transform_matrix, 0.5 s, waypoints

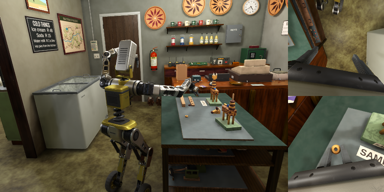R 694 -435 55, 55 -29 -78, -47 -88 0, 28. L 448 191 368, 0 0 -100, 0 100 0, 110. Base. Camera -1117 -907 635, 81 50 -30, 52 -86 -5
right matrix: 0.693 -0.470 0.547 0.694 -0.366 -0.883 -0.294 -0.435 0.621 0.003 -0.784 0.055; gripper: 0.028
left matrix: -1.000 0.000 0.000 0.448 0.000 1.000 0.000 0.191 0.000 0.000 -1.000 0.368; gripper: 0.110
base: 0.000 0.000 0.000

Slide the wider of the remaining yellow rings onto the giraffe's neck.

right matrix: 0.628 -0.598 0.498 0.547 -0.471 -0.802 -0.369 -0.531 0.619 -0.003 -0.785 0.122; gripper: 0.023
